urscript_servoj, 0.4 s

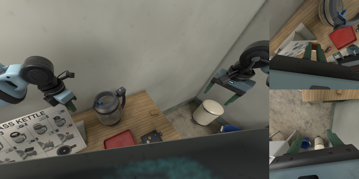R joints 93 85 -76 121 -86 99 97, 328 -430 300, 0 -1 -100, 87 49 -1, 80. L joints 94 57 -81 122 91 -96 31, 367 253 268, -2 0 -100, -55 -84 1, 15. Torso joints 516. Base. Camera 94 -10 642, 69 -8 -72, -12 -99 0
servoj([1.6299, 1.4814, -1.3220, 2.1032, -1.5012, 1.7297, 1.6852]) # right
rq_move(70) # right
servoj([1.6365, 0.9986, -1.4218, 2.1261, 1.5968, -1.6743, 0.5470]) # left
rq_move(219) # left
set_torso([0.516])
set_base([0.000, 0.000, 0.0000])

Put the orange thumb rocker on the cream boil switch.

servoj([1.6311, 1.4825, -1.3210, 2.1034, -1.4997, 1.7295, 1.6845]) # right
servoj([1.6849, 0.6303, -1.4096, 1.8128, 1.5969, -1.7258, 0.3996]) # left
rq_move(255) # left
set_base([0.000, 0.000, 0.0001])
